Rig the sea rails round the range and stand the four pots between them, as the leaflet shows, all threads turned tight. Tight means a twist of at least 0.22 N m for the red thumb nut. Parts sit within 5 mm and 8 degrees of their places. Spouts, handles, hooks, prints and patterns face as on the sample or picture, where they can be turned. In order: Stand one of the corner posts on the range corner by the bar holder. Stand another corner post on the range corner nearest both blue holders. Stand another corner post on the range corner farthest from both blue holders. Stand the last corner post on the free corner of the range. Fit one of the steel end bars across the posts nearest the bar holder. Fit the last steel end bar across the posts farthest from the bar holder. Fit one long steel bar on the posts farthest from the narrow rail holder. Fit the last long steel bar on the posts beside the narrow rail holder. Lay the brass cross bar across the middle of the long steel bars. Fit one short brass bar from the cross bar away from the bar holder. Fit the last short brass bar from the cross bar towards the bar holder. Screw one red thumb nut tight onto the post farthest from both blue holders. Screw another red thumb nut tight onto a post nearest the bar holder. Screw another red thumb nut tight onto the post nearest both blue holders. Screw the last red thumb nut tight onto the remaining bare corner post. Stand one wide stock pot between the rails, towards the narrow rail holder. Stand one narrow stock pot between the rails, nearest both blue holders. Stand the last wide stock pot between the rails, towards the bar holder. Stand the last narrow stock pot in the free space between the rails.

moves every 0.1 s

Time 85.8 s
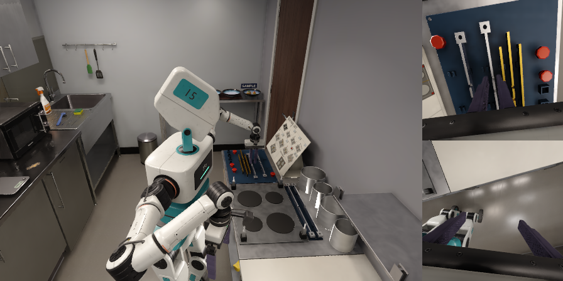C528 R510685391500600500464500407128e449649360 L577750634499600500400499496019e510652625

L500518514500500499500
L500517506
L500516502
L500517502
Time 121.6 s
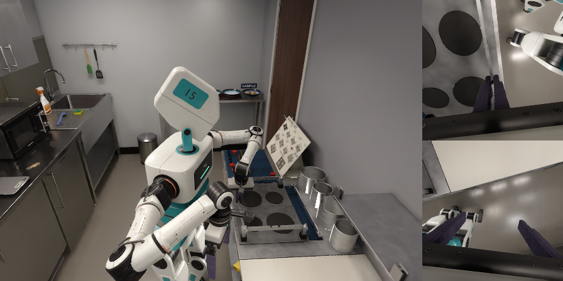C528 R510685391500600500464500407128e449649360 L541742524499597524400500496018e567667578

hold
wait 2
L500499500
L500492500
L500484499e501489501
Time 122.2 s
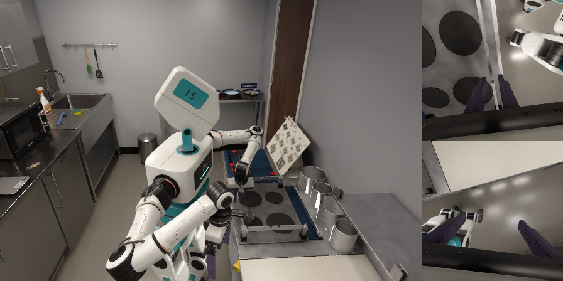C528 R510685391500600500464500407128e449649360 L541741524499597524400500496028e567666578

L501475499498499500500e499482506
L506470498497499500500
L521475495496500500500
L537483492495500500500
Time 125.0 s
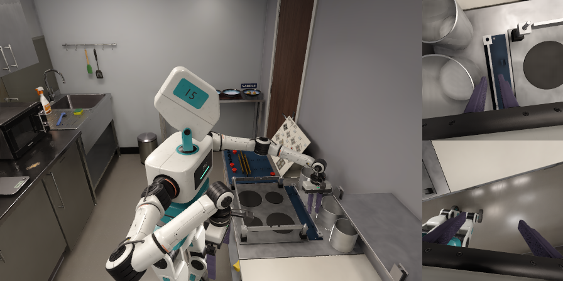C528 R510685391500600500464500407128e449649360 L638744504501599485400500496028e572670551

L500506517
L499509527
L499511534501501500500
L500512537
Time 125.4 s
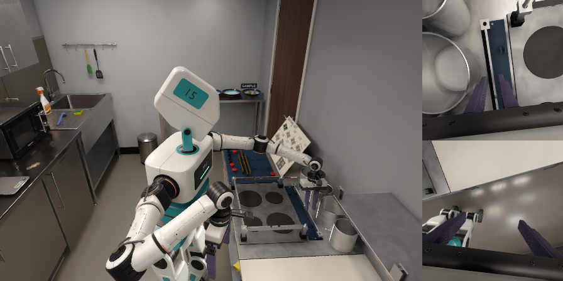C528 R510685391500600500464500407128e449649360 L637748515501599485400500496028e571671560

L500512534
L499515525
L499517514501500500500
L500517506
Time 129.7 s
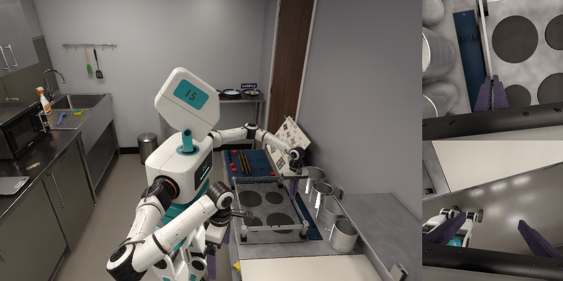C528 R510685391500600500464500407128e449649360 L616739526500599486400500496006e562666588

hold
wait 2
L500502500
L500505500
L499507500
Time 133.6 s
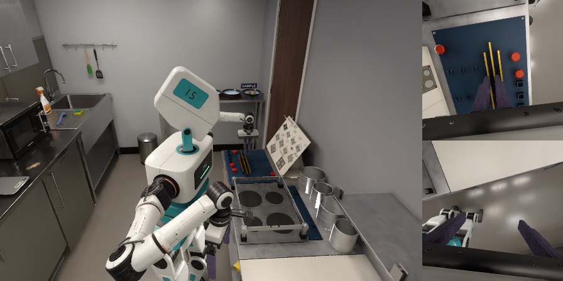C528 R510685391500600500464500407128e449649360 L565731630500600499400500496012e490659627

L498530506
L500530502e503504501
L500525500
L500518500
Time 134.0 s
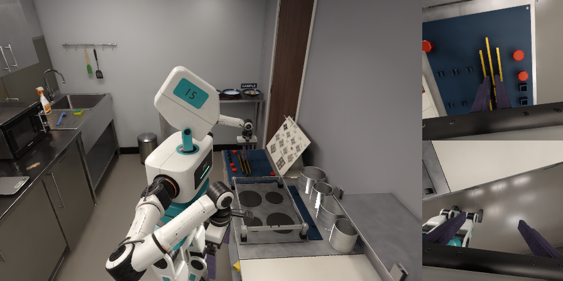C528 R510685391500600500464500407128e449649360 L564743631500600500400500496012e491660627

L500509500
hold
hold
hold
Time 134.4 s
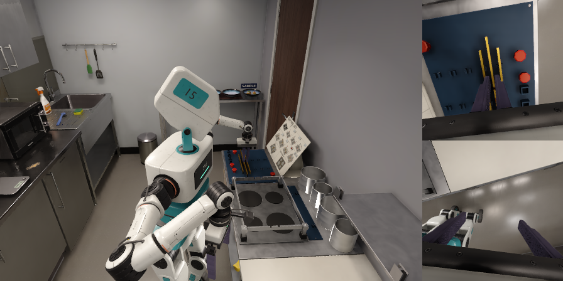C528 R510685391500600500464500407128e449649360 L564746631500600500400500496012e492660627

L500502505
L500505512
L500508520501500500500
L500510525
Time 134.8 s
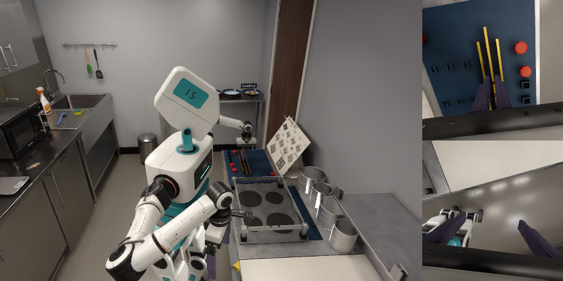C528 R510685391500600500464500407128e449649360 L564748638500600501400500496012e493660627

L500511526e505504501
L499512524e505505501
Re501500500 L500514515e505504500
L500516506
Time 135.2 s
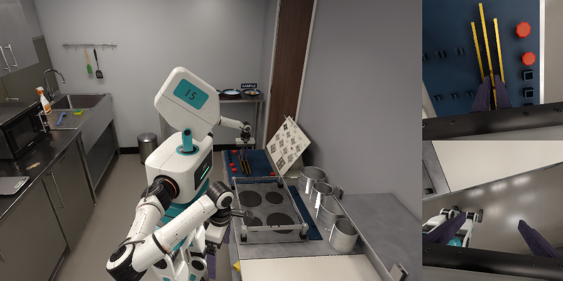C528 R510685391500600500464500407128e449649360 L564754646500600500400500496012e496661627

L501515501
L500512500
L500506500
hold
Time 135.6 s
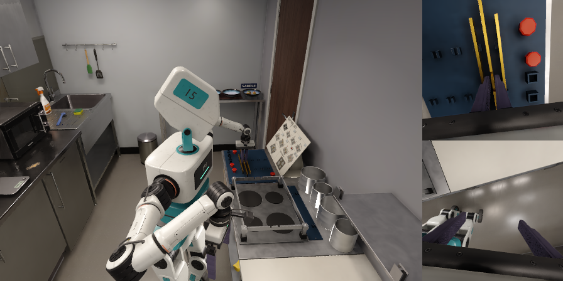C528 R510685391500600500464500407128e449649360 L564759646500600501400500496012e498662627

hold
L499500500500499500488
hold
L500500500
hold
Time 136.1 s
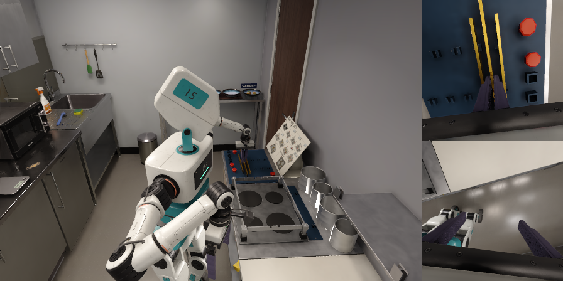C528 R510685391500600500464500407128e449649360 L564759646500600501400500495006e498662627

hold
hold
L500499500
L500492500
L500483500
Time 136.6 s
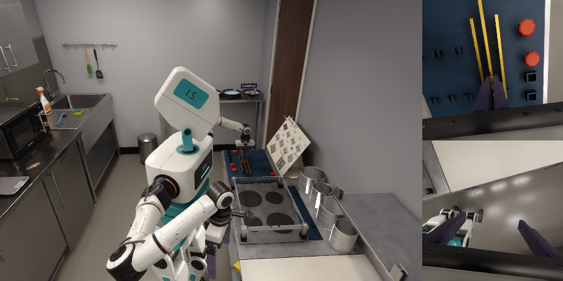C528 R510685391500600500464500407128e449649360 L564756647500600501400500495005e497661627

L500474500500496500500
L500466499500492500500e490498500
L500461499500490500500e489499500
L501458499500488500500
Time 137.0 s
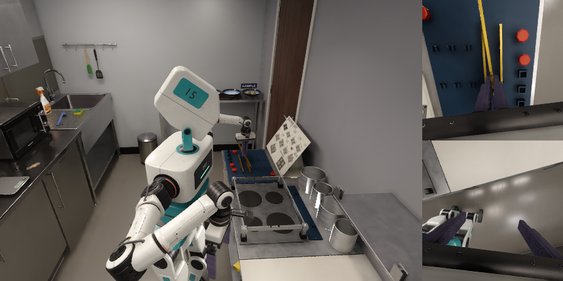C528 R510685391500600500464500407128e449649360 L564741646500600501402500482005e493660627

L500458497500486500500
L501461491500486500500
L503472476500485500500
L504485460500484500500e499502500
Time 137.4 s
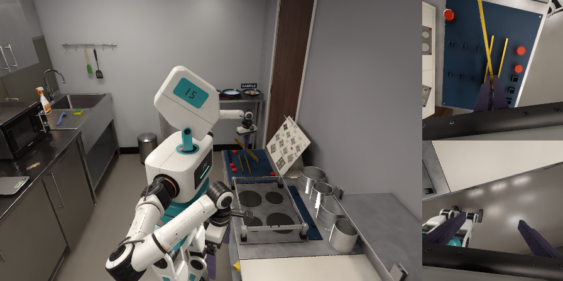C528 R510685391500600500464500407128e449649360 L565727639500600501408500460005e491658627

L505494451500484500500
L506498448499484500500
L506499447499485500500
L506500447499485500500
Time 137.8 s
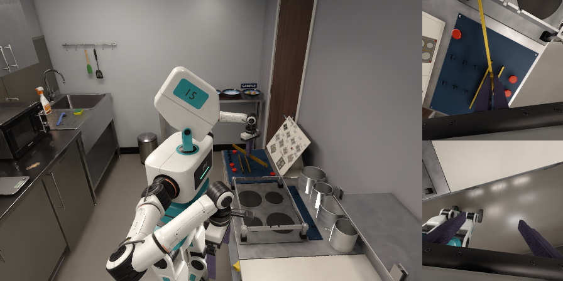C528 R510685391500600500464500407128e449649360 L568726616500600502421501439005e493658627

L506500447499484500500e515503501
L506499448499484499500e520504499
L506499448499485500500e526502498
L505500447499485500500e529502497
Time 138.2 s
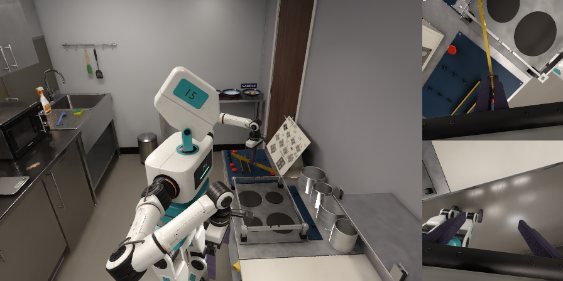C528 R510685391500600500464500407128e449649360 L570726595499600501436500424005e502659627

L506499448499484500500e533502495
L506499448499484500500e537502492
L506499448500484500500e540503489
L506499448500484500500
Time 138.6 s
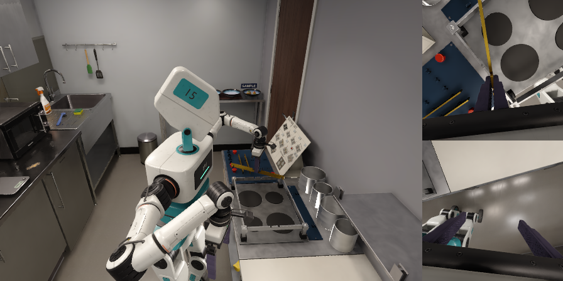C528 R510685391500600500464500407128e449649360 L573726569499600501459501409005e519660623

L506499447499484500500
L505499448499485499500
L505499448500485499500
L506499448500484500500
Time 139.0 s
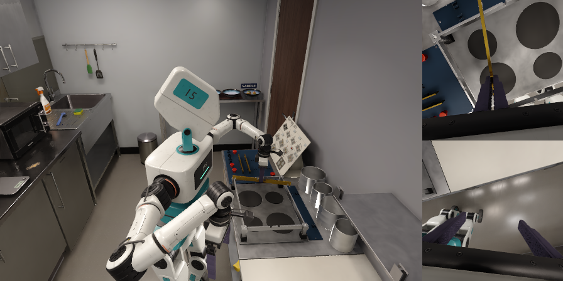C528 R510685391500600500464500407128e449649360 L576726546499600501482501402005e539661613

L506500448499484500500
L505502451499485500500e535499467
L504509462499488500500e525501473
L503516475499492499500
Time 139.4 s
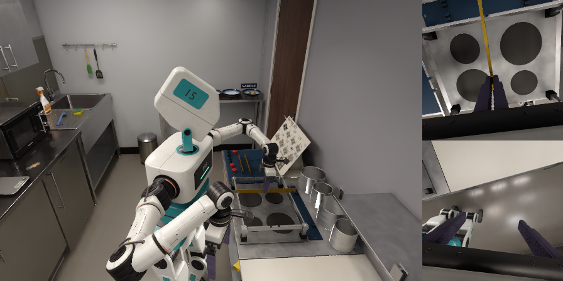C528 R510686391500600500464500407128e449649360 L578728528499600501501501400005e555662599

L501519488
L501515496
L500508500500500500500
hold
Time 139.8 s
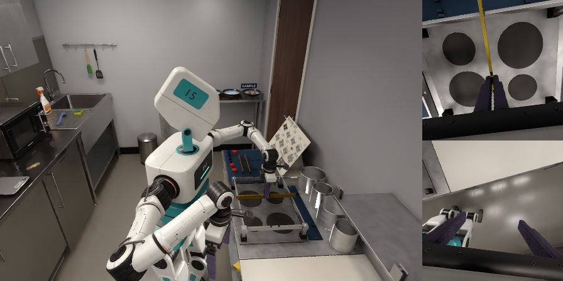C528 R510685391500600500464500407128e449649360 L578735525500600500504500400005e557665596

hold
L500505500
L499510500
L499510500
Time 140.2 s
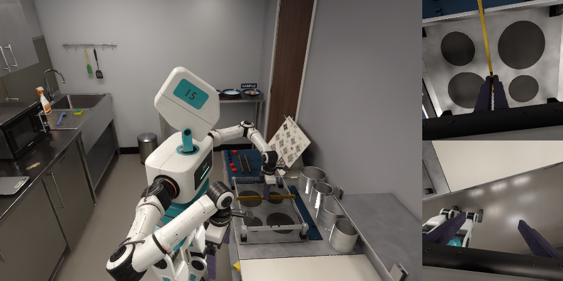C528 R510685391500600500464500407128e449649360 L578738525499600501504501400005e557666596

L500508500
L500507500
L499506500
L499506500
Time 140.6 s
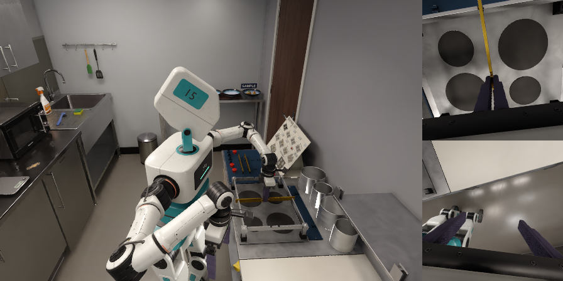C528 R510685391500600500464500407128e449649360 L578742525500600501504501400005e557667596

L501505500499500501500
L501502500
L500501500
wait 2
L500502500500500500522
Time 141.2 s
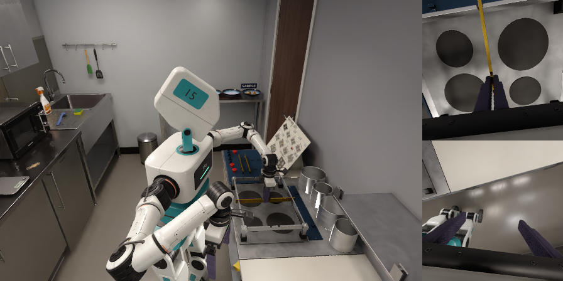C528 R510685391500600500464500407128e449649360 L578742525499600500504500400005e557668596

hold
hold
hold
hold
hold
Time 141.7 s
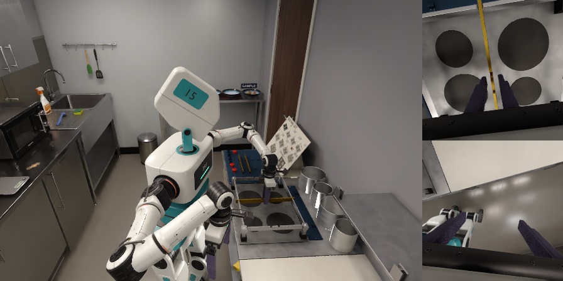C528 R510685391500600500464500407128e449649360 L578743524499600500504500400027e557668596

L500496501
L500489501
L500480500500502500500
L500472500500507500500
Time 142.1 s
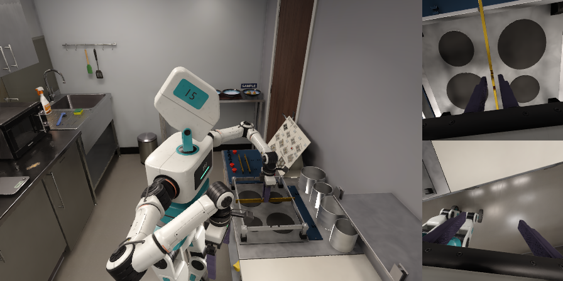C528 R510685391500600500464500407128e449649360 L578738525499600500503500400027e557666597

L498472508501511500500
L497476520501515500500
L495484532500517500500
L492493542500518500500
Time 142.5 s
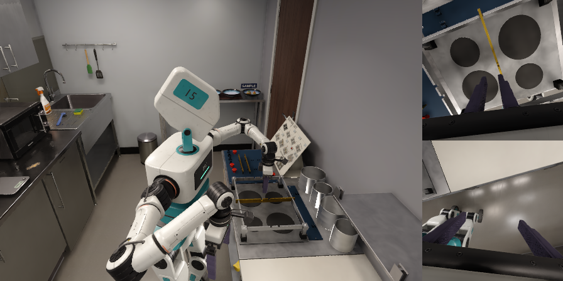C528 R510685391500600500464500407128e449649360 L577728533499600500481500402027e551663603

L491498548500518500500
L491500550500518500500
L492500550500518500500
L492500549501518501500
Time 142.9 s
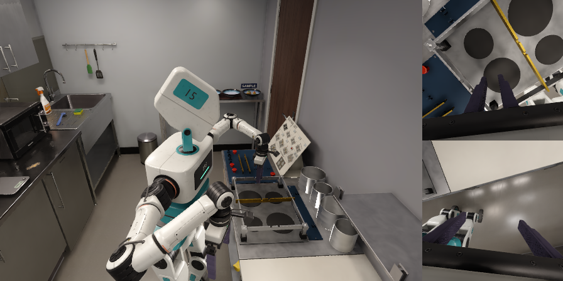C528 R510685391500600500464500407128e449649360 L573727555500600500455500411027e532661618

L491500549501518501500
L491500549500518500500
L492500549500519500500e457497513
L492500549501519500500e459499510
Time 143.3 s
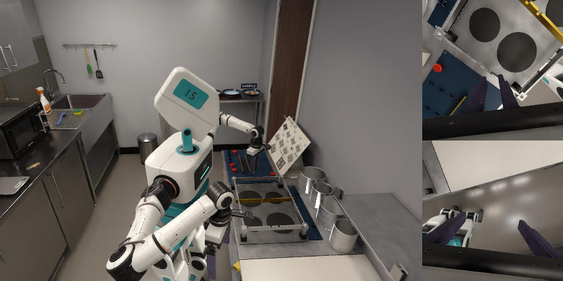C528 R510685391500600500464500407128e449649360 L569727574500600500435499424027e511659625

L492500549501518500500e462498506
L492500549501518500500e465498504
L492500550501518500500e468500502
L492500550501518500500
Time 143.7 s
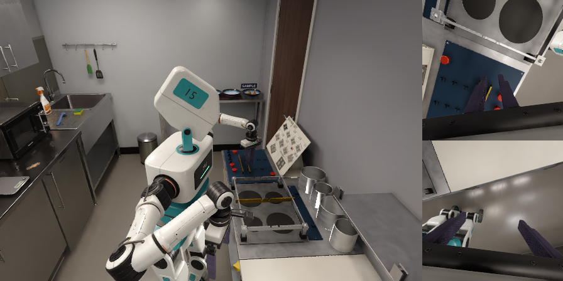C528 R510685391500600500464500407128e449649360 L565727599500600500415500448027e495658627

L492500549500518500500
L492500549500519500500
L491500549501519500500
L491500549501518500500e489503499
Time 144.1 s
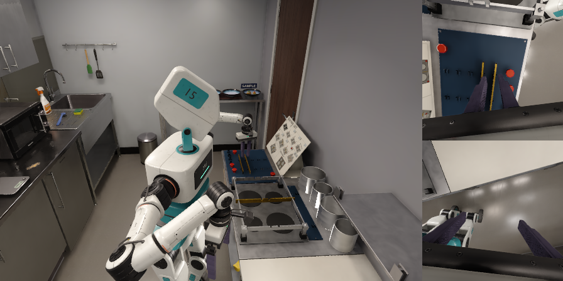C528 R510685391500600500464500407128e449649360 L561727621500600500404500474027e486657626

L493503544501517500500
L494509536501515500500
L496516525501510500500
L498524514
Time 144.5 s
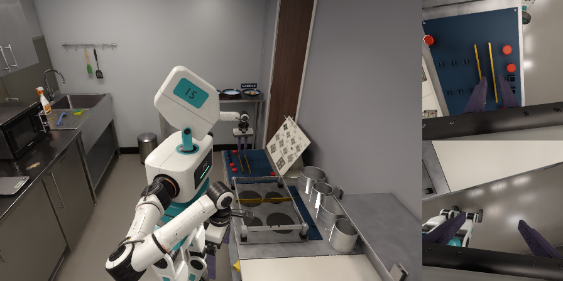C528 R510685391500600500464500407128e449649360 L558731637500600500400500495027e484658626

L499530506501501500500
L500531501e504506501
L500527499
L501521499
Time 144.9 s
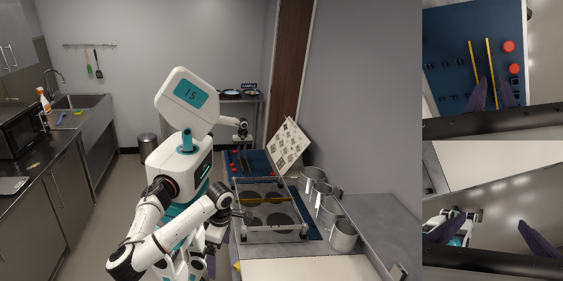C528 R510685391500600500464500407128e449649360 L558744638500600500400500496027e485660626

L500513500
L500506500
L500501500
hold
hold
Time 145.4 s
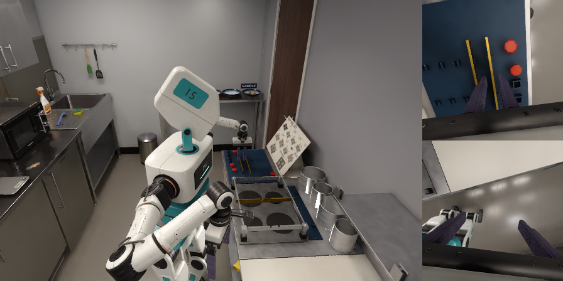C528 R510685391500600500464500407128e449649360 L558748638500600501400500496027e486660626

L500506505
L500512509
L501517508
L501519505
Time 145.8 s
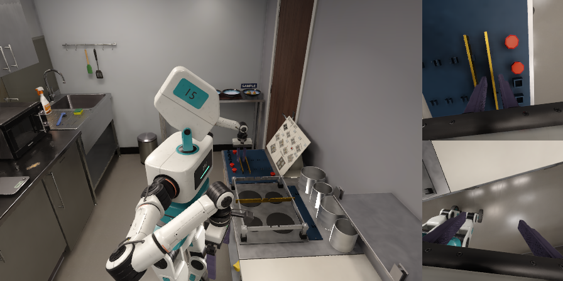C528 R510685391500600500464500407128e449649360 L558752641500600500400500496027e488660627

L500517502e505506500
L500514500500501500500
L500508500
hold
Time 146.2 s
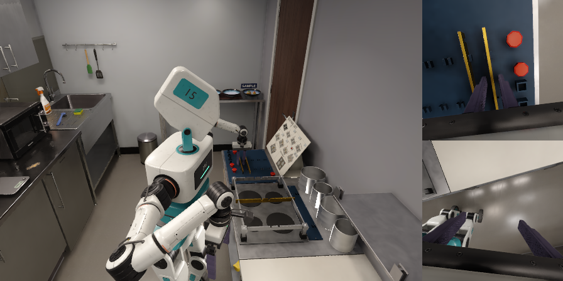C528 R510685391500600500464500407128e449649360 L558759642500600500400500496027e490662627

hold
L500494500
L500487500
L500481498
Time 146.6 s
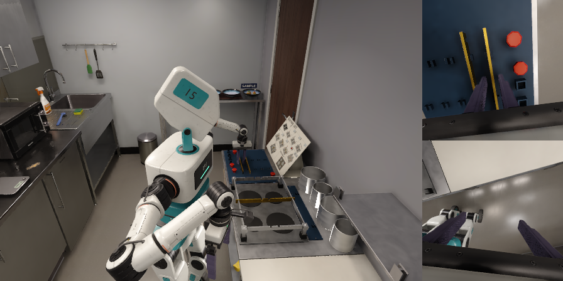C528 R510685391500600500464500407128e449649360 L558756642500600500400500496027e489661627

L500478494
L500482484
L500488476e495500500
L501494478
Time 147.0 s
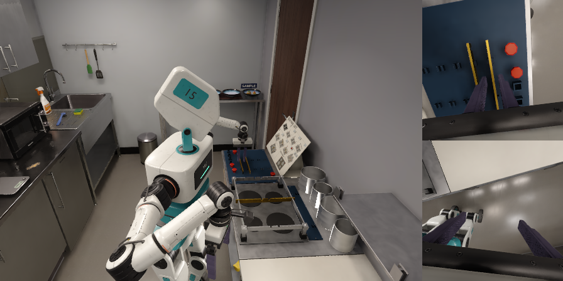C528 R510685391500600500464500407128e449649360 L558748635500600501400500496027e486660626

L501498485
L500500493
hold
hold
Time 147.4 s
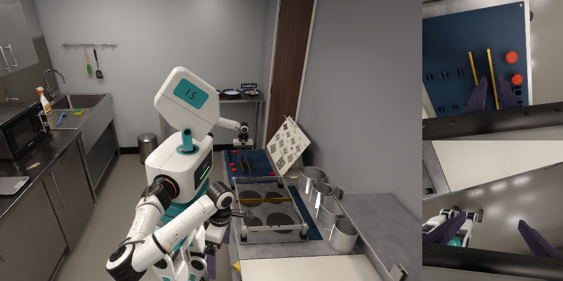C528 R510685391500600500464500407128e449649360 L558747631500600501400500496027e486660626

L500500507
L500500514499499500500
L500501516
L500501515
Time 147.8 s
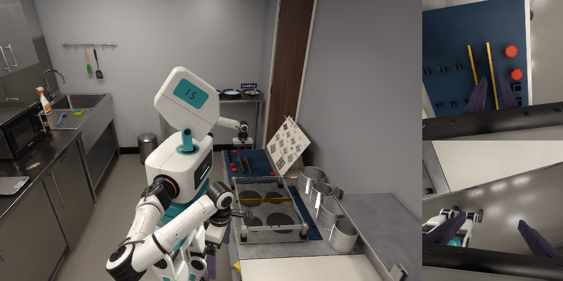C528 R510685391500600500464500407128e449649360 L558748636500600499400500495027e486660626

L500500509
hold
hold
L500506505
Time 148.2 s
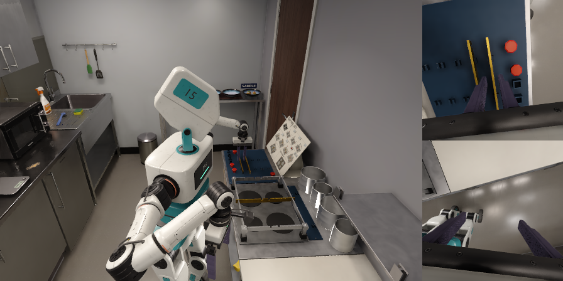C528 R510685391500600500464500407128e449649360 L558748638500600500400500495027e487660627

L499513509501500500500
Re500500500 L500517507e505505500
L500519505e505506500
L500518503e505504500
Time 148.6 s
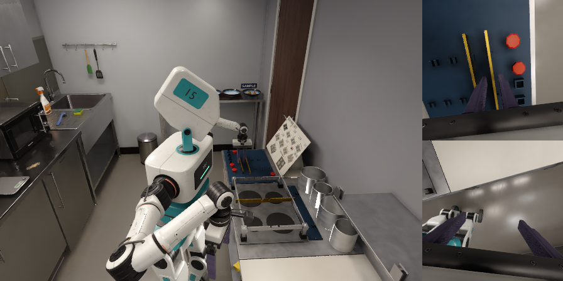C528 R510685391500600500464500407128e449649360 L558754641500600500400500495027e489661627

L500515501
L500508500
hold
hold
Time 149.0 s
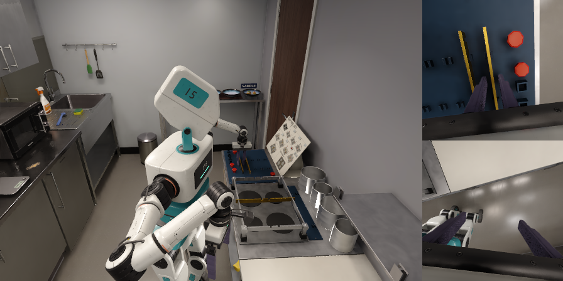C528 R510685391500600500464500407128e449649360 L558759642500600500400500495027e490662627

hold
L500500500500500500472
hold
hold
hold
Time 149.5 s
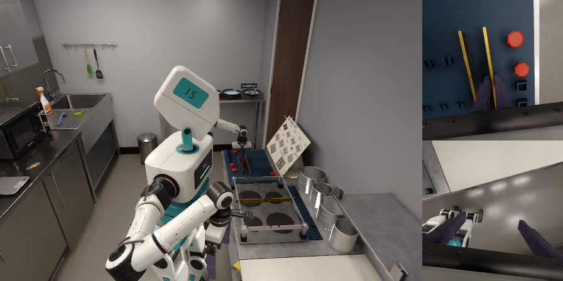C528 R510685391500600500464500407128e449649360 L558759641500600500400500495005e490662627

hold
hold
L500499500
L500492500
L500483500
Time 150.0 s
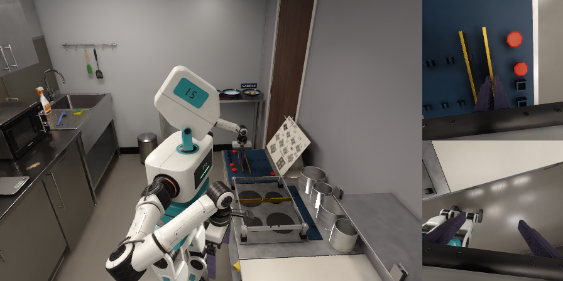C528 R510685391500600500464500407128e449649360 L558756642500600500400500495005e490662627

L500472500
L500464499e490497500
L500459500e491498500
Re500500500 L500457499e494495499
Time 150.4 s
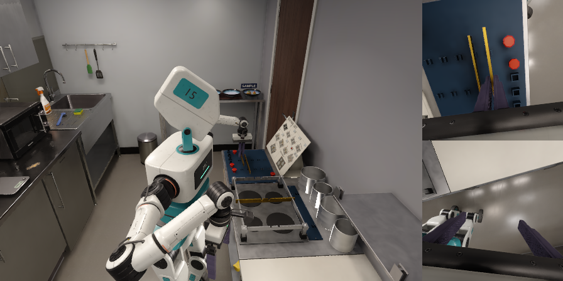C528 R510685391500600500464500407128e449649360 L558740642500600500400500496005e486660626

L501457494e496493499
L501462486e499496500
L503475470e501499500
L505489455
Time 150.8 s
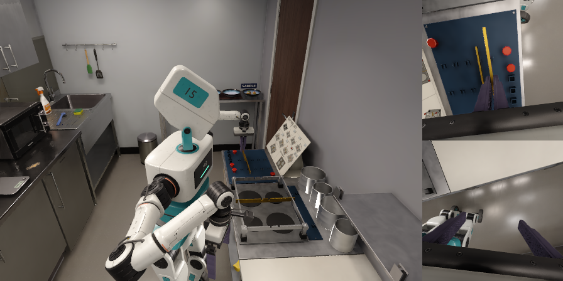C528 R510685391500600500464500407128e449648360 L559726632500600501400500495005e484658626

L506497447
L507499445
L506500445e517502501
L506500446e521504501
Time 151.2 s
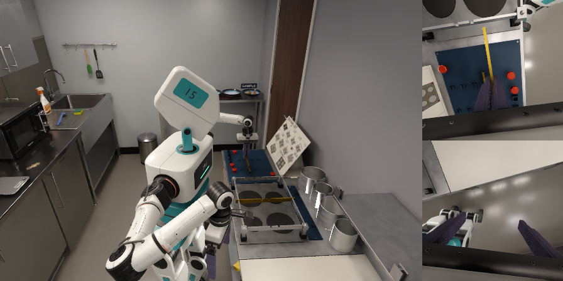C528 R510686391500600500464500407128e449649360 L561726610500600501400500495005e488657627

L506500446e524503501
L506500445e530502500
L506500445
L505499446
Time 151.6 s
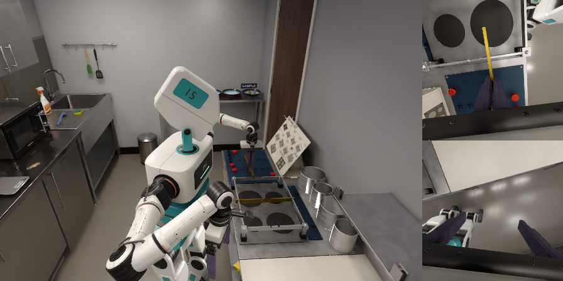C528 R510685391500600500464500407128e449649360 L564726586500600501400500496005e502658627

L505499446
L506499446
L506500446
L506500446
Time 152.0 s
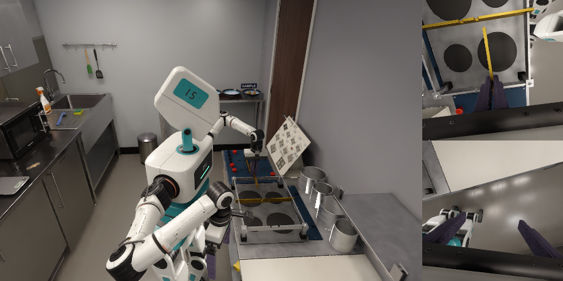C528 R510685391500600500464500407128e449649360 L567726559500600501400500496005e523659622

L506499446
L506499446
L506499446e548503465
L506500446e545502459
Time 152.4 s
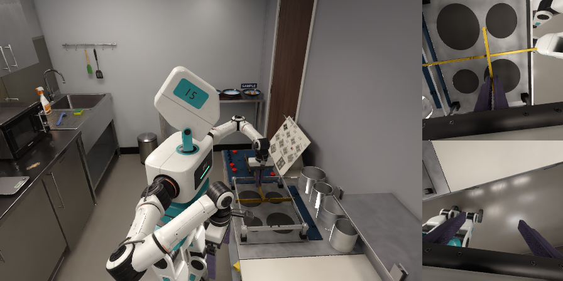C528 R510685391500600500464500407128e449649360 L570726538500600501400500495005e546662608

L506499446e541501456
L506499446e536501454
L506499446e531501453
L505502448e526501452
